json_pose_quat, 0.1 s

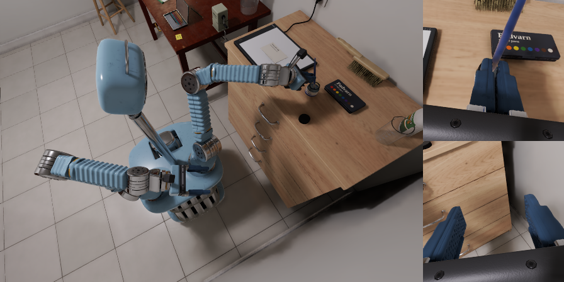R 275 116 66, 38 86 -34, 92 -40 0, 72. L 120 671 111, 12 88 -46, 99 -14 -1, 7. Camera 458 109 745, -41 13 -90, 46 88 -8
{"right": {"position": [0.275, 0.116, 0.066], "rotation": [0.314, -0.686, -0.448, -0.480], "gripper": 0.072}, "left": {"position": [0.120, 0.671, 0.111], "rotation": [0.344, -0.645, -0.559, -0.392], "gripper": 0.007}}

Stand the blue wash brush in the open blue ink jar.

{"left": {"position": [0.120, 0.670, 0.109], "rotation": [0.347, -0.643, -0.558, -0.394], "gripper": 0.042}}
